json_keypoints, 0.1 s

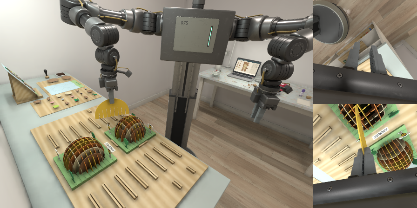R 430 -368 238, 1 0 -100, 86 50 0, 1. L 455 272 243, 0 0 -100, 100 0 0, 22. Base. Camera 1065 -97 613, -86 -8 -50, -12 99 5
{"right": {"points": [429.1, -367.7, 357.7, 420.6, -373.7, 237.7, 439.0, -362.9, 237.7]}, "left": {"points": [454.8, 272.1, 363.2, 475.6, 272.1, 243.2, 434.0, 272.0, 243.2]}, "base": [0.0, 0.0, 0.000]}

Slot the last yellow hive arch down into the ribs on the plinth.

{"right": {"points": [414.0, -315.5, 362.6, 406.4, -322.1, 242.6, 421.3, -308.7, 242.6]}, "left": {"points": [454.9, 272.6, 362.9, 475.7, 272.6, 242.9, 434.1, 272.5, 242.9]}}
